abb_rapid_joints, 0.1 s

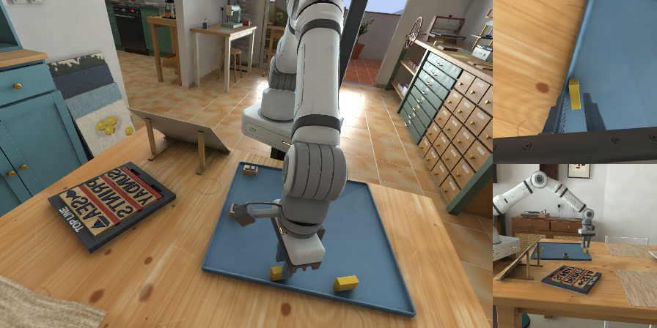R joints -31 49 79 0 53 74, 609 329 55, 0 0 -100, -68 -73 0, 23. Torso joints 422. Base. Camera 865 386 460, -68 -43 -59, -58 81 8
MoveAbsJ [-30.8,48.5,78.9,0.4,52.7,73.5], vmax, fine, tool0;
g_MoveTo 22.8;
Set_torso [421.6];
Set_base [0.0,0.0,0.0];

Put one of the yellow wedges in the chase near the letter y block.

MoveAbsJ [-30.8,49.6,79.2,0.4,51.3,73.5], vmax, fine, tool0;
